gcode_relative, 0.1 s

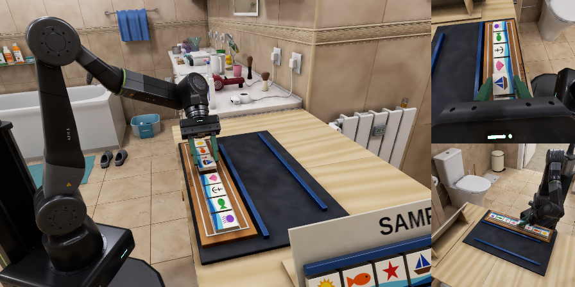R 440 173 60, 33 -60 -73, -88 -47 0, 47. Base. Camera 663 -418 430, -28 85 -45, 96 28 -6

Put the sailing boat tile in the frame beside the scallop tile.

G91 G1 X0.0 Y-0.3 Z-2.8 A0.0 B0.0 C0.0 S37.1
